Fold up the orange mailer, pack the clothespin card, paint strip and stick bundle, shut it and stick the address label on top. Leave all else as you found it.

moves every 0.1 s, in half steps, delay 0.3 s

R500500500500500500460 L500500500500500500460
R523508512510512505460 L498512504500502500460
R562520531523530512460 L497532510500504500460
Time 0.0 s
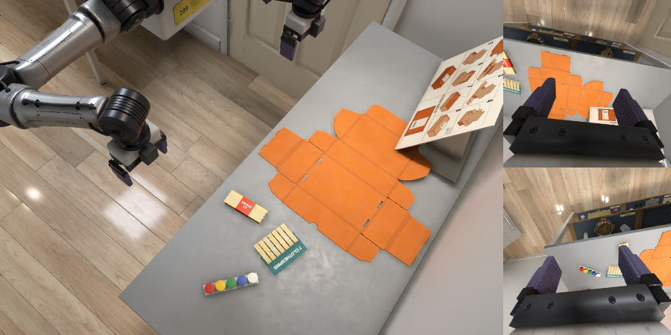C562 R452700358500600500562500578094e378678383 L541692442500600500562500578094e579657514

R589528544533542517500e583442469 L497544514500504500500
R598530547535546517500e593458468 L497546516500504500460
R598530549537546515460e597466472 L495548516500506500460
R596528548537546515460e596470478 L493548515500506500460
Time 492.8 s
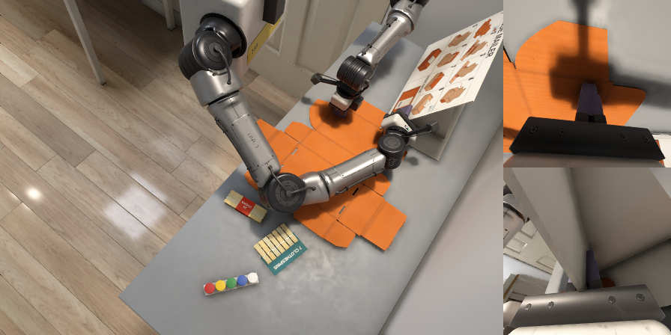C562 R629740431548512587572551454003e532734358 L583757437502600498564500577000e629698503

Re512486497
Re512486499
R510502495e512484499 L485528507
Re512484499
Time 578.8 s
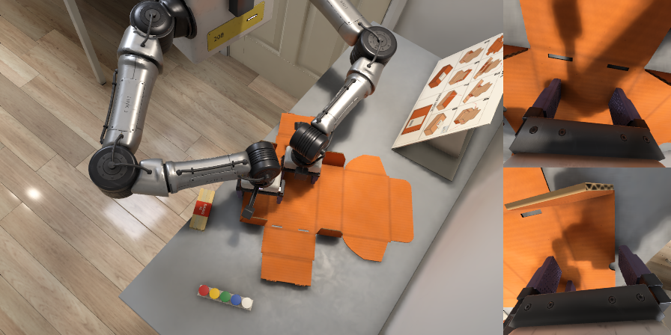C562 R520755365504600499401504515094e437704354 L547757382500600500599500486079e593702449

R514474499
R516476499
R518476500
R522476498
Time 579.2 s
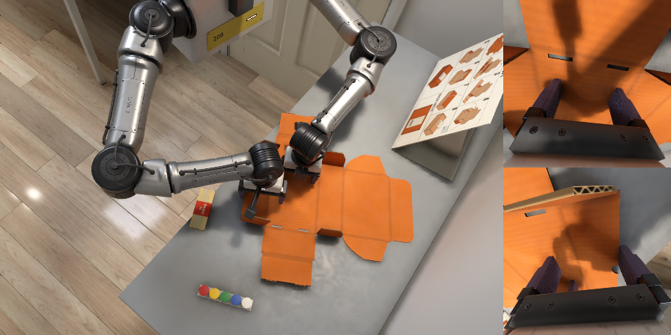C562 R522753365503600499401503515094e439704354 L547757382500600500599500486079e593702449

R522480500502500496460
R520486506514500495460
R513492511526500496460
R509498513528502498500e502504500
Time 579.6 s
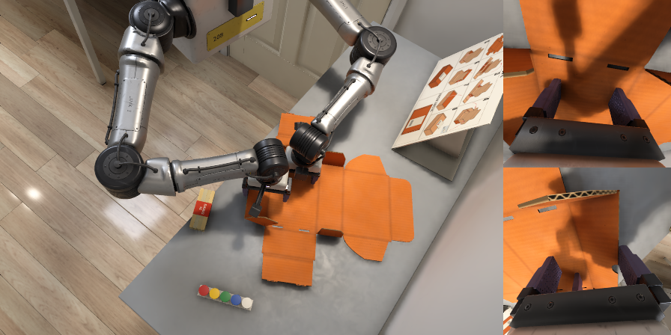C562 R524748364503600500401503515094e442702353 L547757382500600500599500486078e593702449

R505500512524502498500
R505500510518500498460
R503500508514502497460
R503500506508502499460
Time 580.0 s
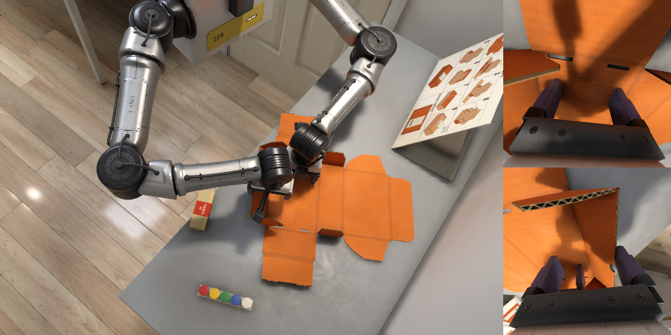C562 R526746365503599516401500515079e443702353 L547757382500600500599500486078e593702449

R502502504504500498460
R500502502502500498460
R498502502502500500462
hold
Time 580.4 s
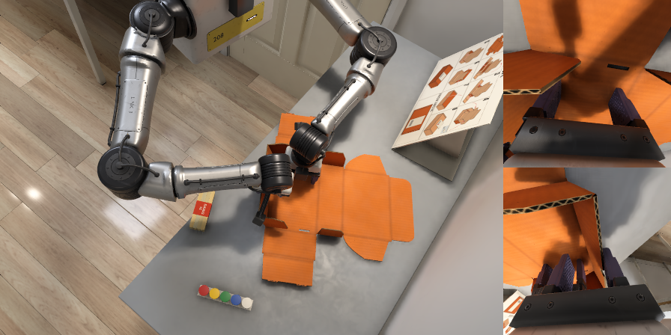C562 R527746366504597525401500515043e443703353 L547757382500600500599500486078e593702449

R500502502
hold
L494516505
R498508502 L496506504
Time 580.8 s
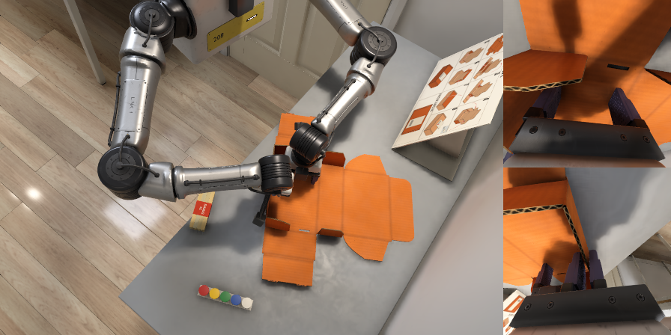C562 R527746366504597526401500515007e443703353 L547757382500600500599500486078e593702449

R498514502 L500490504
R498516502 L508456503e510470503
L522420500e516446503
R498516502500504502500 L536410503
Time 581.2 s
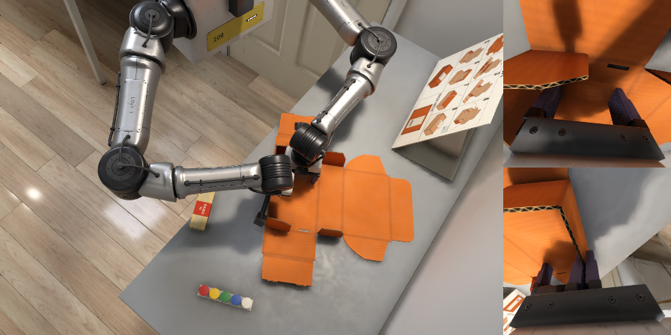C562 R527746366504597526401500514003e443703353 L547757382500600500599500485079e593702449

L545422510
L560450521
L577478533
L589496542
